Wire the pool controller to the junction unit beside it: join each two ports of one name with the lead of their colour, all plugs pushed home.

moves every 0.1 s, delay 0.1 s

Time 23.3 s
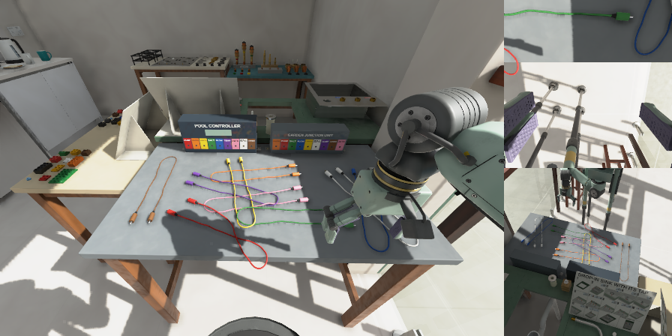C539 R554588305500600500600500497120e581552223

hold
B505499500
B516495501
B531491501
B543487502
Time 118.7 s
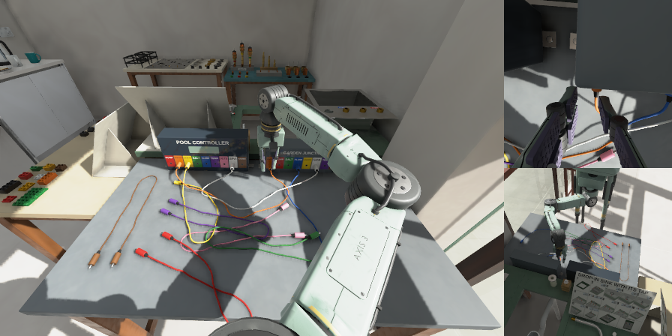C539 R513611391500600502600500507027e559567314

R448495482499471500500e485497512
R445500483499468500500e481500515
R445500483499468500500e479502516
R444500482499467500500e476502517
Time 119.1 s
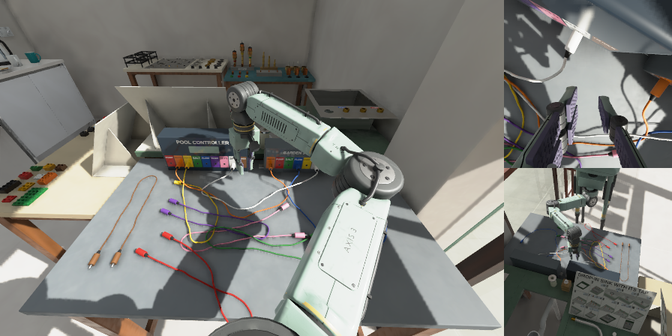C539 R490608384500600501588500548027e553565318

R445500483499467500500e473500517
R445501483499467500500e469501518
R445500483500468500500e468501517
R446501485500471500500e466502516
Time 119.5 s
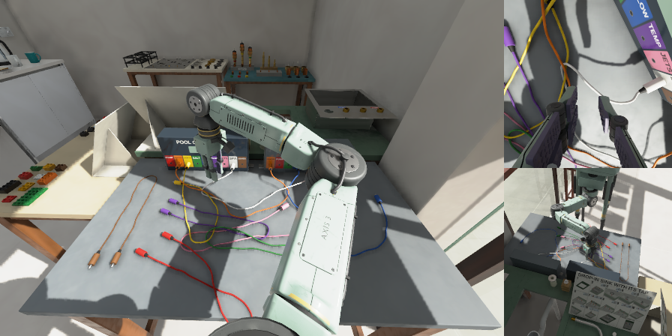C539 R466608376500600500553500585027e541566326

R449503489500476500500e463501515
R461511504500485500500e468505512
R478517520e475508509
R492515522e486507505
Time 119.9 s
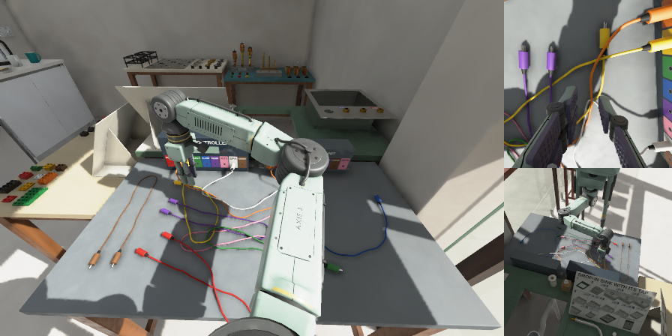C539 R447611375501600500525500597027e526567333

R498510517500500501500
R501504509
hold
hold
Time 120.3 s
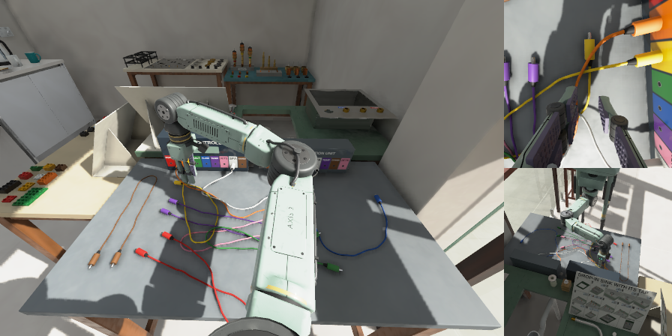C539 R445615381500600499525500597027e521569335

hold
R499506502500501500486
R499512503500502500500
R499517503500503500500
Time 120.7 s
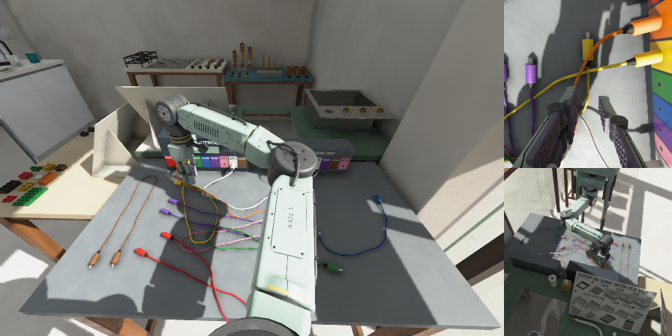C539 R445615381500600500525500597027e521570335

R499519502500503500500
R499517501500502500500
R499514499
R499509499
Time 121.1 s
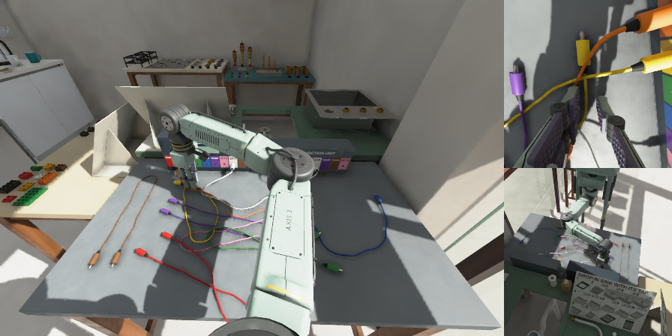C539 R445624382500600500529500596018e521574335

R500506499
hold
hold
R500504500500500499487
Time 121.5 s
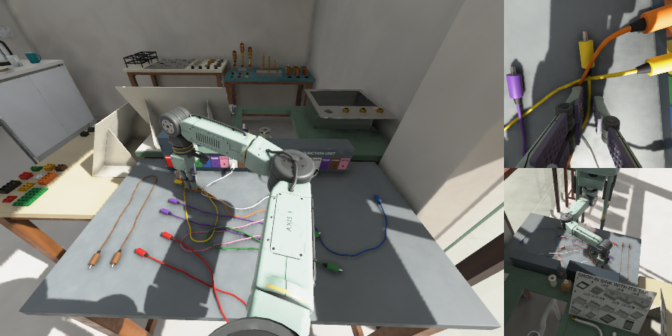C539 R444625382499600500529500596013e521575335

hold
hold
hold
hold
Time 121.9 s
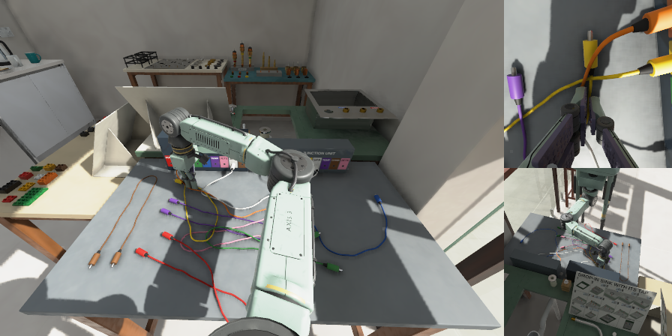C539 R444625382500600500529500596000e521575335

R501502501
hold
hold
hold
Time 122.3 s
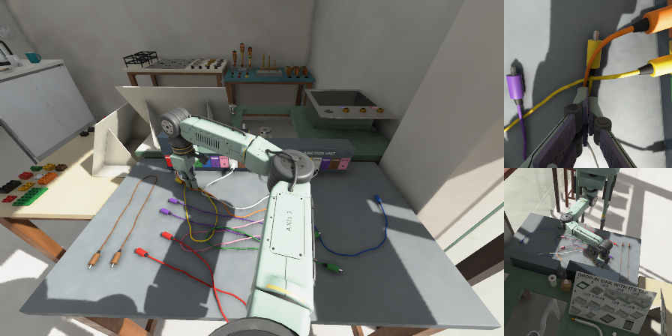C539 R444625382500600500529500596000e521575335

hold
R502496502e501494499
R502490502e500491499
R502489504e498494500
